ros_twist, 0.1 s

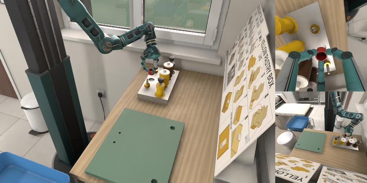R 382 300 123, 0 -1 -100, -74 67 0, 29, tips 0 -21 151, 20 11 151, -21 12 151. Base. Camera 793 -720 810, -35 71 -61, 90 44 -1

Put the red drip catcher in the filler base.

twist: {linear: {x: 0.003, y: 0.016, z: -0.095}, angular: {x: 0.00, y: 0.00, z: 0.00}}
gripper: {position: 0.014}
thumb: {thumb_x: 0.000, thumb_y: 0.000, thumb_z: 0.000}
index: {index_x: 0.000, index_y: 0.000, index_z: 0.000}
middle: {middle_x: 0.000, middle_y: 0.000, middle_z: 0.000}
cmd_vel: {linear: {x: 0.000, y: 0.000}, angular: {z: 0.00}}
